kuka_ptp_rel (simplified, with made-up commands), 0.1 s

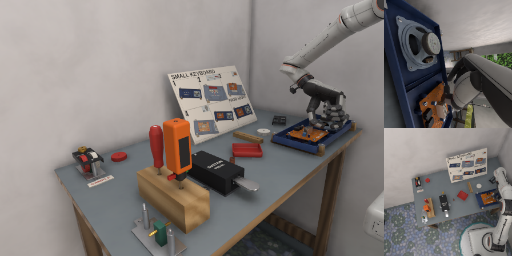R joints 17 31 92 -61 135 67, 427 -138 48, -35 48 -80, -82 -57 1, 5, tips 24 48 155, 25 86 157, 9 62 105, -14 57 94, -31 56 84. Torso joints 441. Camera 55 762 364, 77 -55 -33, -59 -80 -4

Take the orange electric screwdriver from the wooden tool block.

PTP_REL {A1 -0.34, A2 -1.21, A3 0.95, A4 0.48, A5 -1.29, A6 1.98}
GRIP(4.7)
